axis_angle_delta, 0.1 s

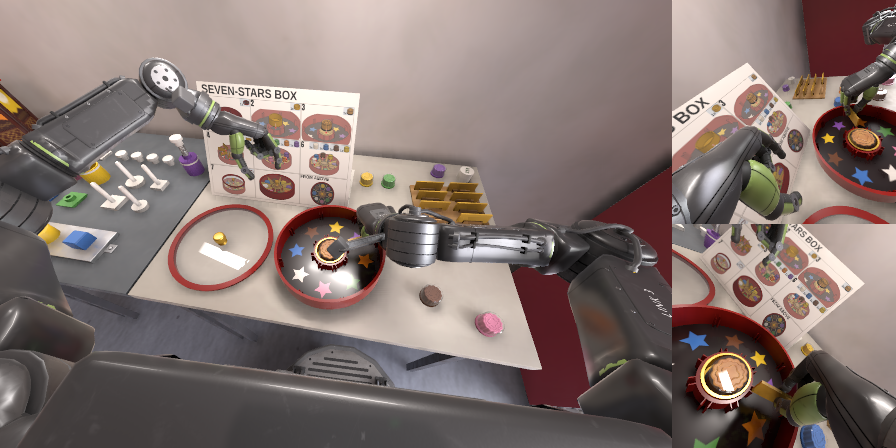R 392 -25 62, 12 2 -99, 94 31 12, 0, tips 14 39 124, 16 53 125, 6 45 63, -10 43 56, -22 42 51. L 495 225 159, -26 -23 -94, -63 78 -1, 33, tips 15 -14 124, 15 -80 125, 6 -43 74, -10 -40 66, -22 -39 60. Base. Camera 96 10 505, 59 7 -80, 11 -99 0

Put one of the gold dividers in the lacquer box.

right position: 0.0 0.0 -0.5; thumb: 0.1 0.7 -0.2; index: 0.1 -0.7 -0.3; middle: 0.0 0.0 0.0; ring: 0.0 -0.1 0.1; little: 0.1 0.0 0.0
left position: 0.0 0.0 0.0; rotation: 1.00 0.04 0.08 0.1; gripper: 3.3; thumb: 0.0 0.0 0.0; index: 0.0 0.0 0.0; middle: 0.0 0.0 -0.1; ring: 0.0 0.0 -0.1; little: 0.0 0.0 0.0
base: 0.0 0.0 0.0
